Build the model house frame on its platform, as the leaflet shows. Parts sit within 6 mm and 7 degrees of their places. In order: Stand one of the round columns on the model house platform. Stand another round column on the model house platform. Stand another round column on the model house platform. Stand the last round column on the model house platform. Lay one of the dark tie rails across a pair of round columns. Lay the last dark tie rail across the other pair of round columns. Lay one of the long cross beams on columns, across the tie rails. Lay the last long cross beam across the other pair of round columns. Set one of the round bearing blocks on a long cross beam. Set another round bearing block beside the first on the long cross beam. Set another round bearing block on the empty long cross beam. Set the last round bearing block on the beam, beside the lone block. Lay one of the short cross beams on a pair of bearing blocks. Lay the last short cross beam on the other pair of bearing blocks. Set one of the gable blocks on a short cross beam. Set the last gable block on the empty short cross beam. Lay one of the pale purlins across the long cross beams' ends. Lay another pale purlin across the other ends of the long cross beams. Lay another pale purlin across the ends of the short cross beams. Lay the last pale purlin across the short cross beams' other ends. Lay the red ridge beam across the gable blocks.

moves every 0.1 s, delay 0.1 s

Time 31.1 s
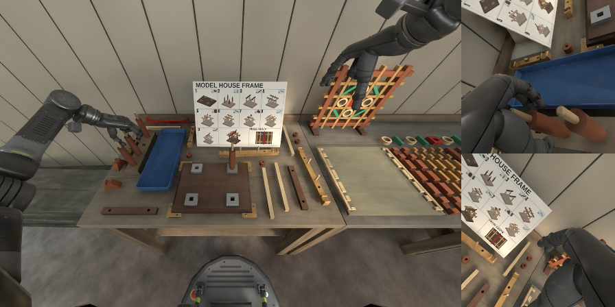C549 R567545341500600500483500598096t515488623i523606624m506606625r490540566l479539560e625533271 L394612366500600500415500448039t515480625i524426625m506427626r490459566l479461559e382569281 E500545

Lt500495500i500504500m500506500
Lt500495500i500504500m500506500
Lt500495500i500504500m500506500
Lt500495499i500504500m500506499
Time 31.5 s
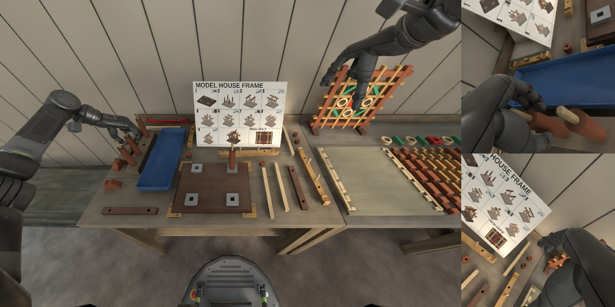C549 R567545341500600500483500598096t515488623i523606624m506606625r490540566l479539560e625533271 L394612366500600500415500448026t515474625i524431625m506435626r490459566l479461559e382569281 E500545

Lt500495499i500505500m500506499
Lt500500499m500501500
Li500505500
Li500505500
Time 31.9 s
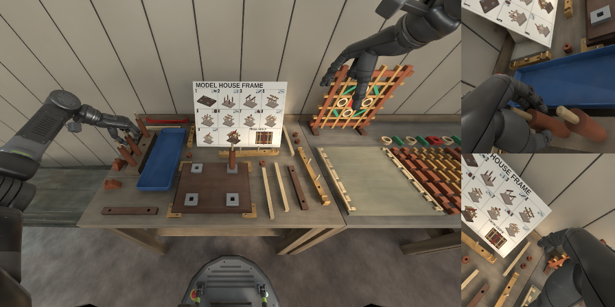C549 R567545341500600500483500598096t515488623i523606624m506606625r490540566l479539560e625533271 L394612366500600500415500448021t515473624i524437625m506438626r490459566l479461559e382569281 E500545

Lt500501500i500503500
Lt500495500i499501500m500503499r500500499
Lt501490498i499502499m500505498r500500497l500500498
L500497499t501487497i499503498m500506497
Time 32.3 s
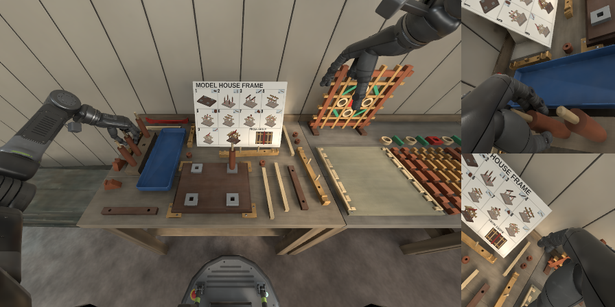C549 R567545341500600500483500598096t515488623i523606624m506606625r490540566l479539560e625533271 L394612366500600500415500448020t515474624i524438626m506439626r490459566l479461559e382569281 E500545

L500490499t501491498m500505498r500500497l501500497
L501482498t501494499i499503499m500504499r500500497
L507479497l501499498
L515480495r500500497l500500498
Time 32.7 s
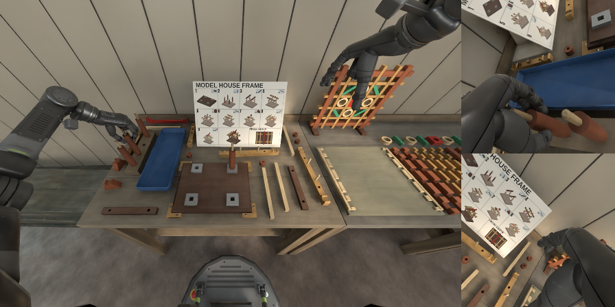C549 R567545341500600500483500598096t515488623i523606624m506606625r490540566l479539560e625533271 L395608366500600500415500448019t515473624i524438625m506439626r490459562l479460556e382568281 E500545

L529484490t500493498l500500498
L542486485e490500486
L553488481r500499497l500499498e490500486
L557489479
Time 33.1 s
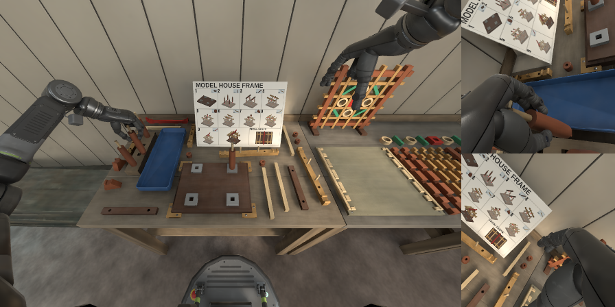C549 R567545341500600500483500598096t515488623i523606624m506606625r490540566l479539560e625533271 L407602362500600500415500448019t515472624i524438625m506439626r490460560l479460554e379567277 E500545

L558491477t500492498m500504498l500499498
L556492475t500493499r500499499l500499499
L556494473
L555496471r500499499
